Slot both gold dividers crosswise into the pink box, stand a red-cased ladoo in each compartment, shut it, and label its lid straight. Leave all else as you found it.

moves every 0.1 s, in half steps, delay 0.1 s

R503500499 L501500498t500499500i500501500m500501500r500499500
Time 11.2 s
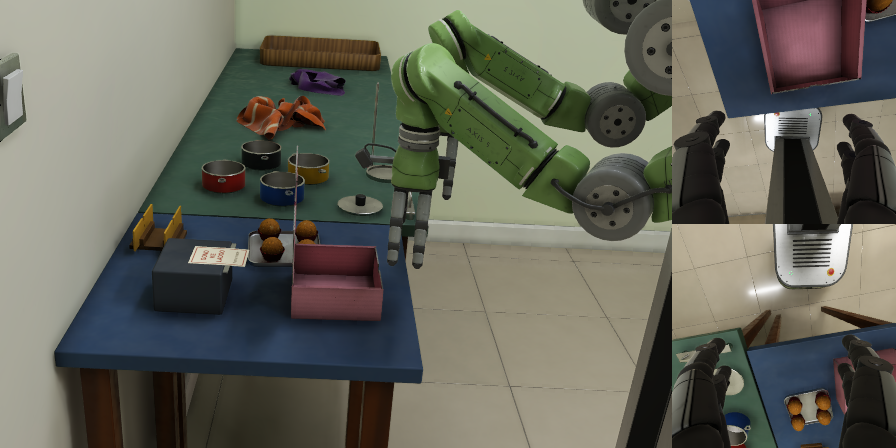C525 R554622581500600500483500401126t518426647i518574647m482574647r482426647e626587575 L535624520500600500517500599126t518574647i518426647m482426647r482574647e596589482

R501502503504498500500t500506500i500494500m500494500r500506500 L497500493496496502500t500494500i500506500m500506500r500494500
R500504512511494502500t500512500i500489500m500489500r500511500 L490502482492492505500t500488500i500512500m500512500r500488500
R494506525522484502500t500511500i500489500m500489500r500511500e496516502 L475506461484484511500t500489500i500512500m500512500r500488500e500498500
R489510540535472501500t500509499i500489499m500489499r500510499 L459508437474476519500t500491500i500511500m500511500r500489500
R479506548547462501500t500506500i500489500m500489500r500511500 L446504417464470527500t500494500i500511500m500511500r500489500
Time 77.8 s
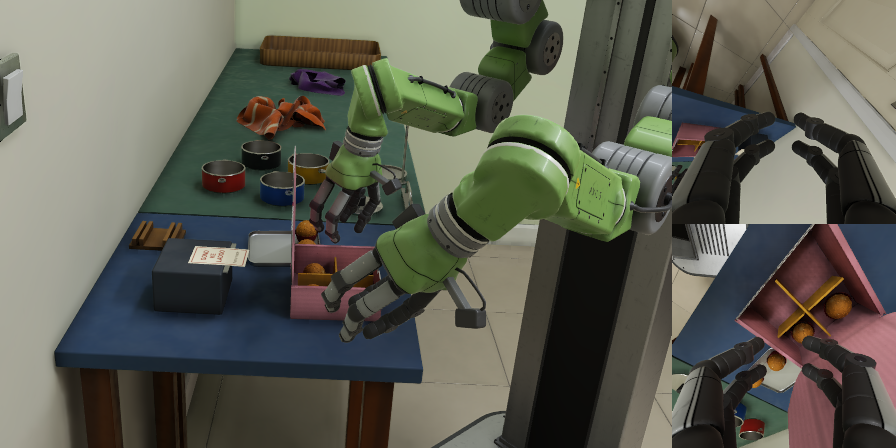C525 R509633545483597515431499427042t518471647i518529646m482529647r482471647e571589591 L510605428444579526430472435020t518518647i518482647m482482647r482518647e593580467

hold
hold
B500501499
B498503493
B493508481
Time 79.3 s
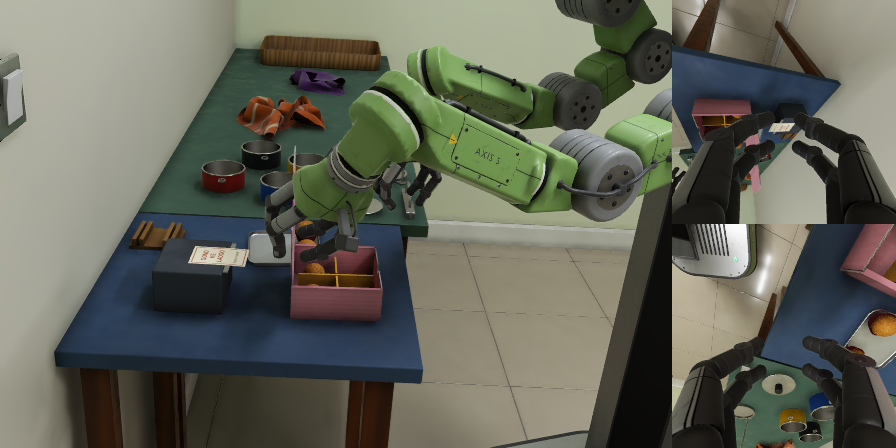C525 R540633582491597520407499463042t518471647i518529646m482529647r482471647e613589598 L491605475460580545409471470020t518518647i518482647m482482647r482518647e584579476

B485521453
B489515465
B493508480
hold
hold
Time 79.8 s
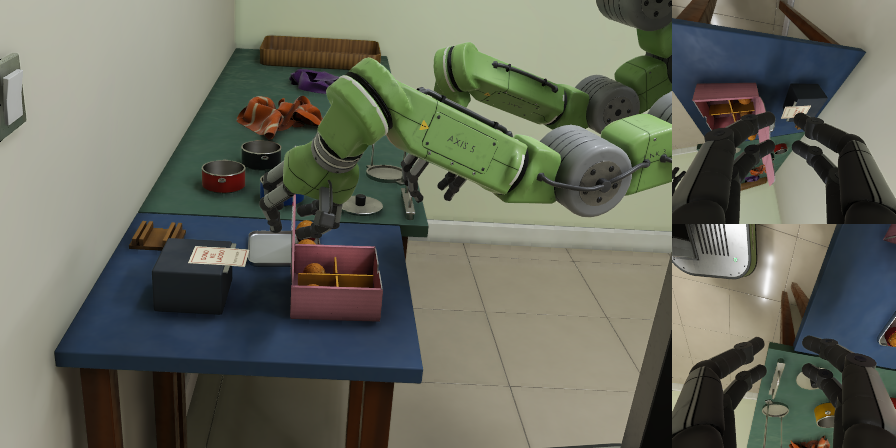C525 R553632590494597522403499476042t518471647i518529646m482529647r482470647e629589596 L490605491466580550406471482020t518518647i518482647m482482647r482518647e581579480

hold
hold
hold
hold
hold
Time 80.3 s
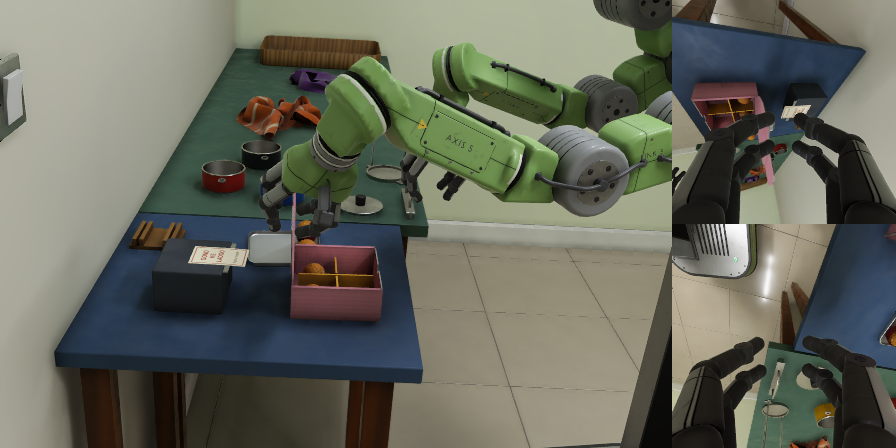C525 R553633591494597522403499475042t518471647i518529646m482529647r482470647e629589596 L490605491466580550406471482020t518518647i518482647m482482647r482518647e582580480

hold
hold
R489502498t500496500i500505500m500504499r500496500
R475504494497500501500t500490500i500510500m500510499r500490500e468516492 Le498496499
R450506490493498500500i500510500m500509500r500491500e444522488 Le498494499
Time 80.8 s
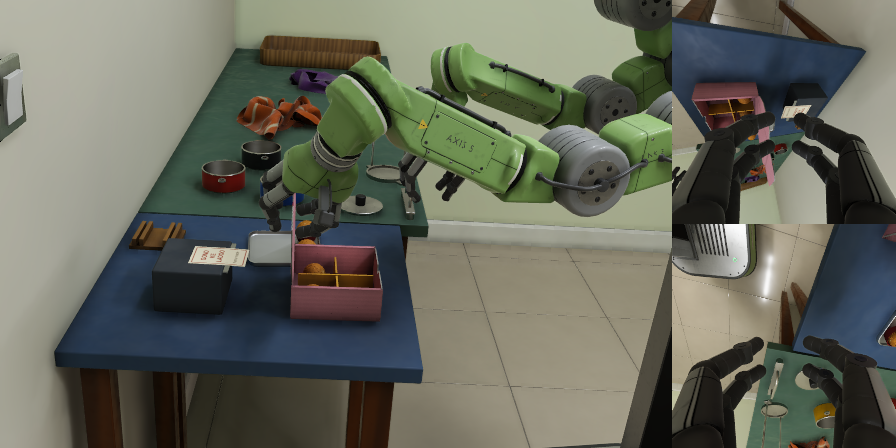C525 R551633590494598521403500475045t518469647i518531646m482531647r482469647e629589596 L490605491466580550406471482020t518518647i518482647m482482647r482518647e582580480

R426508487488496500500
R404508487486492500500
R394506488481490500500m500501500
R389504489480492497500
R390502488482496496500
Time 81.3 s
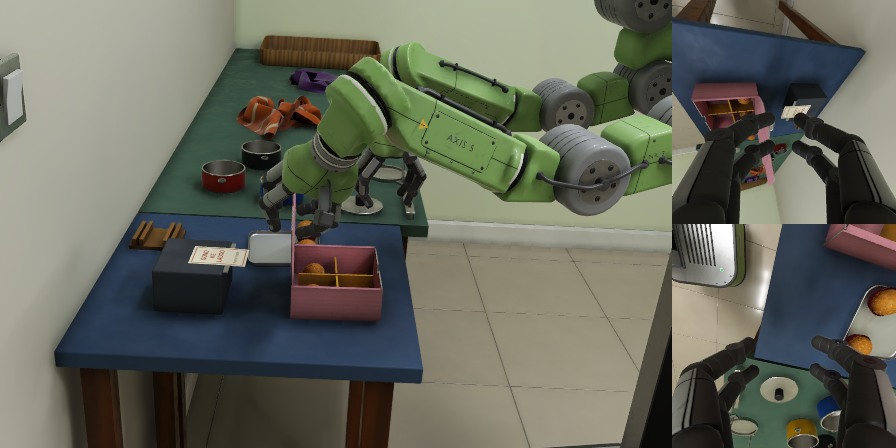C525 R528635587495599509404498471062t518461647i518539646m482539647r482461647e609591593 L490605491466580550406471482020t518518647i518482647m482482647r482518647e582579480

R390502483483500494500
R392506480484502495500
R402514479486504496500
R420522481488504497500
R451526488491502499500
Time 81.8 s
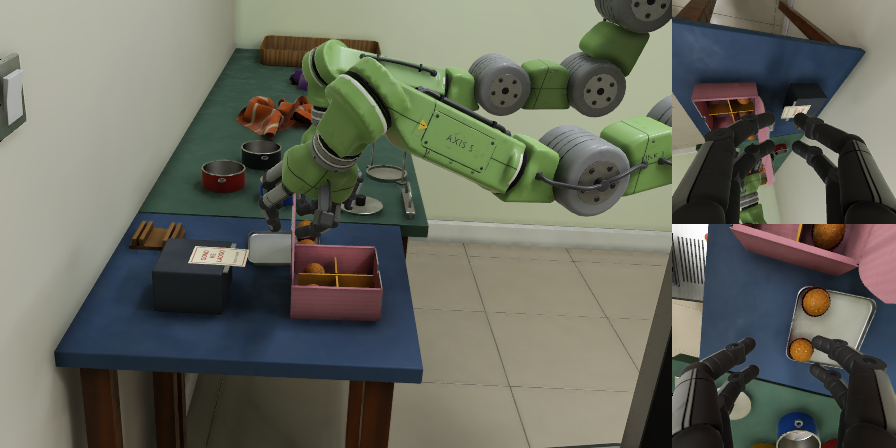C525 R501638582503600495404501472062t518461647i518539646m482539647r482461647e579581592 L489605491466580550406471482020t518518647i518482647m482482647r482518647e582579480

R480524494494502501500
R498516499
hold
hold
hold
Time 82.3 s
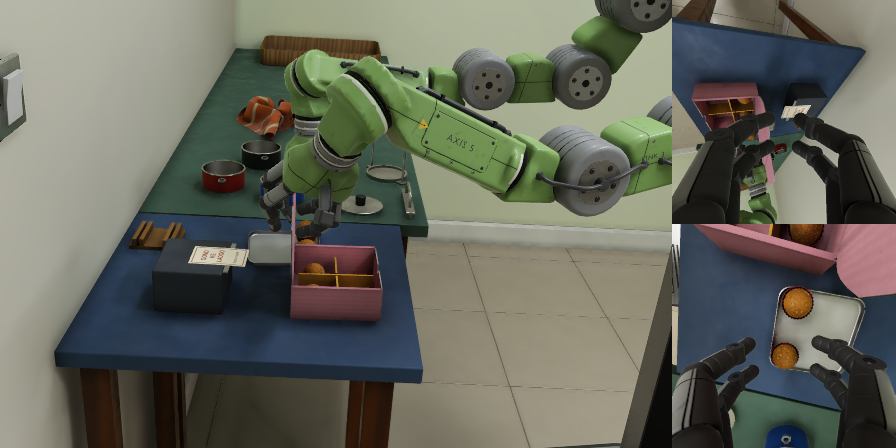C525 R496643581503600492404500473062t518461647i518539646m482539647r482461647e572578592 L490605491466580550406471482020t518518647i518482647m482482647r482518647e582579480

R503510499499498502500
R503522499
R502530501
R502532501
R502528501
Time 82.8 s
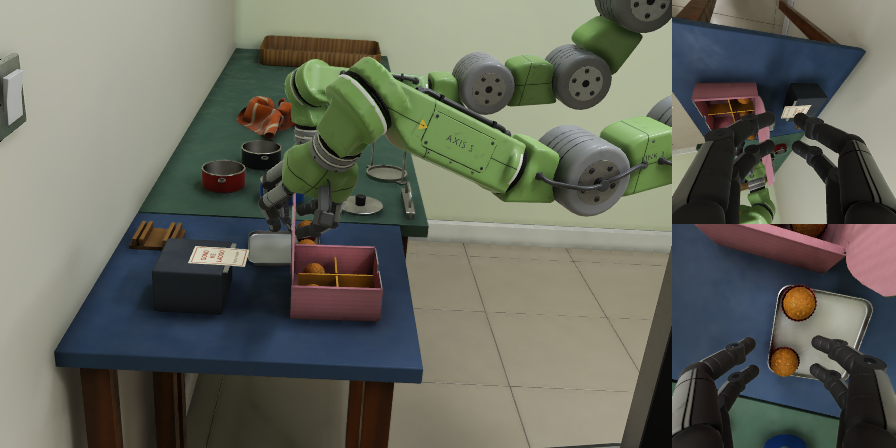C525 R496648580502600491404500472062t518461647i518539646m482539647r482461647e572580592 L490605491466580550406471482020t518518647i518482647m482482647r482518647e582579480

R503518499
R502506501
hold
hold
R504498500
hold
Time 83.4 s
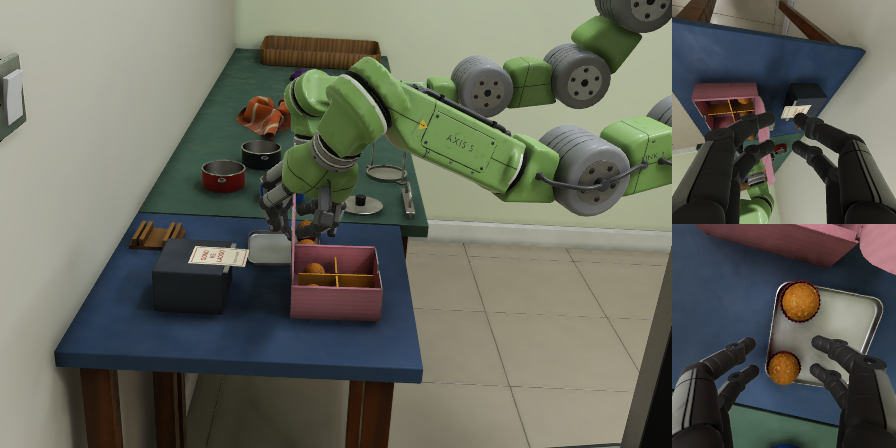C525 R496651581502600491404500472062t518461647i518539646m482539647r482461647e572582592 L490605491466580550406471482020t518518647i518482647m482482647r482518647e582579480

Rm500493500r500507500
Rm500494500r500506500
Rm500494500r500506500
Rm500494500r500506500
Rm500494500r500506500
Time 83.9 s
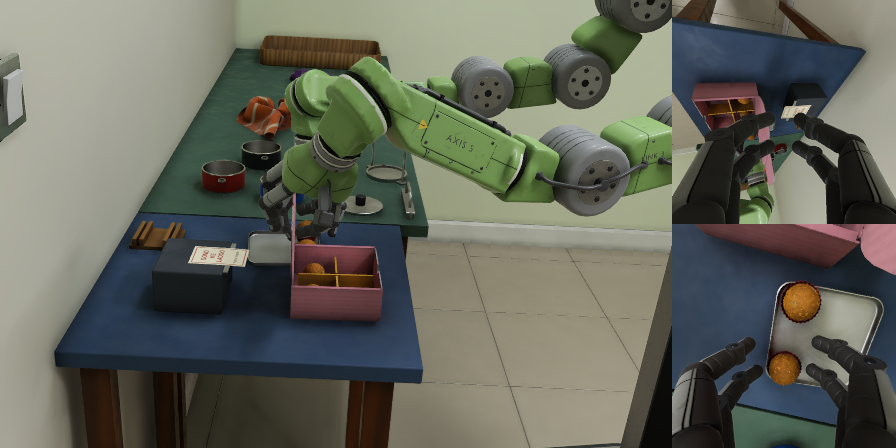C525 R496651581502600492404500472062t518461647i518539646m482534647r482467647e572582592 L490605491466580550406471482020t518518647i518482647m482482647r482518647e582579480

Rm500494500r500506500
Rm500494500r500506500
Rm500494500r500506500
Rm500494500r500506500
Rm500494499r500506499
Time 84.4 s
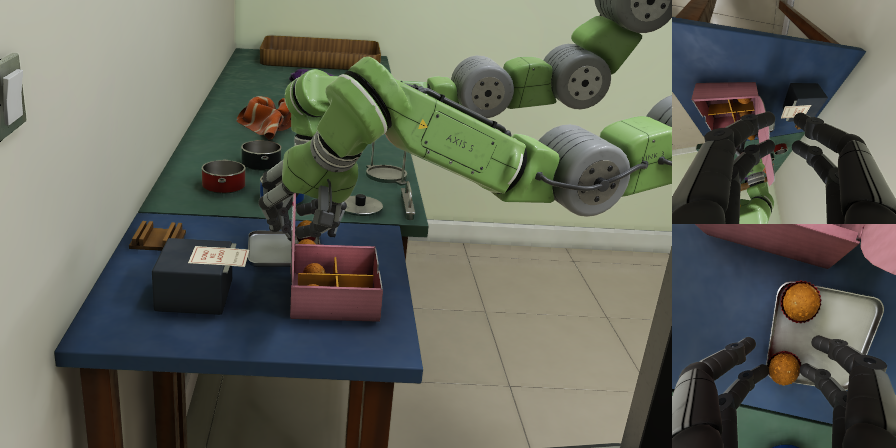C525 R496651581502600492404500472062t518461647i518539646m482526647r482474647e572582592 L490605491466580550406471482020t518518647i518482647m482482647r482518647e582579480

Rm500493499r500507499
Rm500492498r500508498
hold
Rr500508498
R502486501m500492498
R504472500500502500500e497496501 Le496496500
R513448499499500502500e507496500
R526430493497496501500 Le497500501
R546428475495492504500
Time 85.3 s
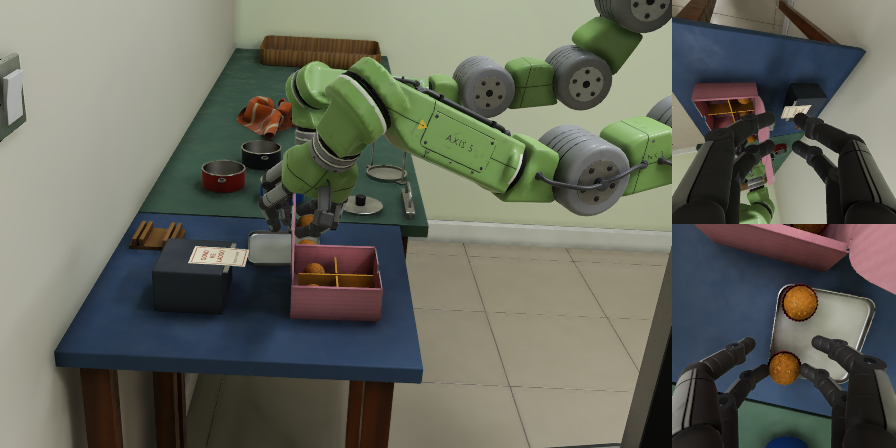C525 R497646580502600491404499473062t518461647i518539646m482525647r482475647e573582592 L489605491466580550406471482020t518518647i518482647m482482647r482518647e582579480

R566442454495492508500
R570456430499488513500
R561468413503484514500
R543476402508480510500
R528480395510476506500
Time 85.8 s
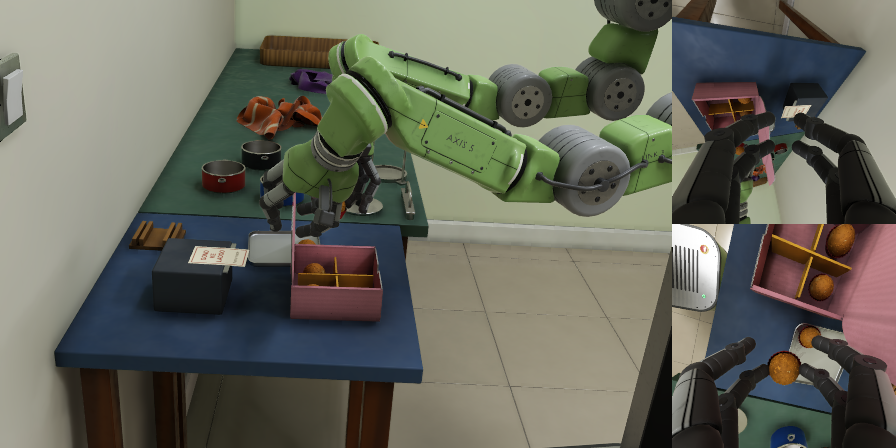C525 R509633569494599489407491465062t518461647i518539646m482525647r482475647e589585588 L490605491466580550406471482020t518518647i518482647m482482647r482518647e582579480

R518482391509474501500
R517488393506472494500
R516490395502472489500
R517498397498472485500
R518512410494472482500e461476452 Le498496499
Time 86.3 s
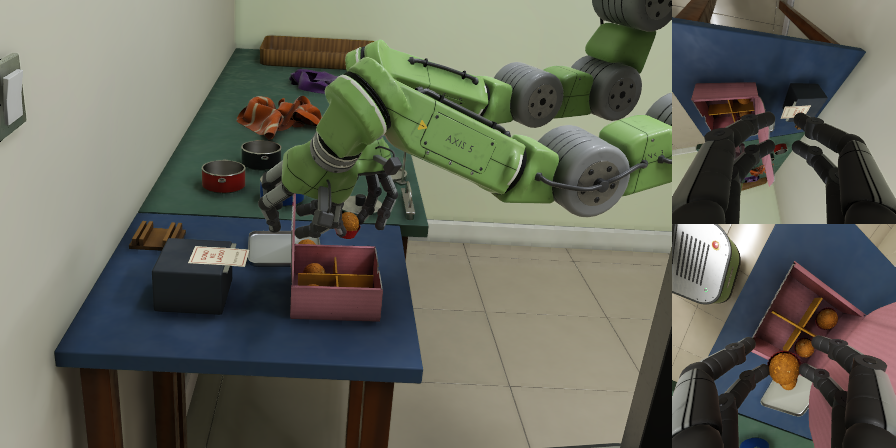C525 R515629539496600495418494442062t518461647i518539646m482525647r482475647e587579574 L490605491466580550406471482020t518518647i518482647m482482647r482518647e582579480

R520526430492476483500
R515530460493484489500
R507524485495492497500
R504514500497496501500
hold
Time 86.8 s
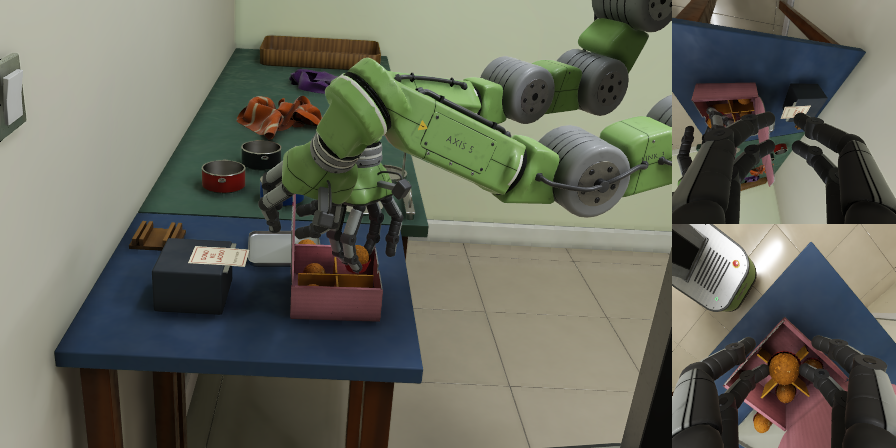C525 R519635522509599492430501429062t518461647i518539646m482525647r482475647e581576566 L490605491466580550406471482020t518518647i518482647m482482647r482518647e582579480

R502498504
hold
hold
hold
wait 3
R501506506498500499500
